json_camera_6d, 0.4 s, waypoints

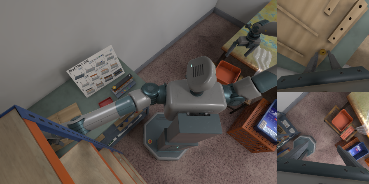R 736 -280 1139, 3 42 91, 100 1 -4, 128. L -610 402 1176, 0 54 84, 97 19 -12, 42. Base. Camera 1253, -3 -42 -91
{"right": {"position": [0.736, -0.280, 1.139], "rotation": [0.026, -0.908, 0.417, 0.999, 0.012, -0.036], "gripper": 0.128}, "left": {"position": [-0.610, 0.402, 1.176], "rotation": [0.227, -0.823, 0.521, 0.974, 0.192, -0.120], "gripper": 0.042}, "base": [0.000, 0.000, 0.000]}

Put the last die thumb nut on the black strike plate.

{"right": {"position": [0.737, -0.280, 1.140], "rotation": [0.026, -0.908, 0.418, 0.999, 0.012, -0.037], "gripper": 0.128}, "left": {"position": [-0.611, 0.407, 1.186], "rotation": [0.227, -0.820, 0.526, 0.974, 0.193, -0.119], "gripper": 0.042}, "base": [0.000, 0.000, 0.000]}
